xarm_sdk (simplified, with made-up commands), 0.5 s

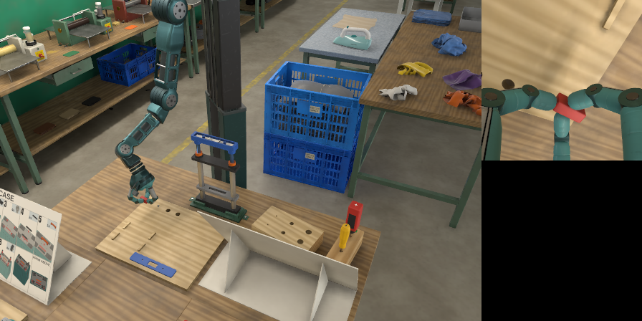R 319 197 66, 0 0 -100, 55 -84 0, 16, tips 0 -16 136, 15 8 137, -14 8 136. Base. Camera 423 1502 1166, -31 -75 -59, -92 39 -2
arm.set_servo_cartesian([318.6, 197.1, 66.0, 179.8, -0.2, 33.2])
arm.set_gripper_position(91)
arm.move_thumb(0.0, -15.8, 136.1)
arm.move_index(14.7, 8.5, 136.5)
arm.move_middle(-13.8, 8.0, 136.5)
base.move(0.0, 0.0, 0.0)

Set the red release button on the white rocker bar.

arm.set_servo_cartesian([280.8, 228.1, 181.1, 180.0, 0.1, 29.6])
arm.set_gripper_position(3)
arm.move_thumb(0.0, -15.8, 135.1)
arm.move_index(10.6, 6.4, 133.7)
arm.move_middle(-9.7, 5.9, 133.6)
base.move(-0.2, 0.0, 0.0)
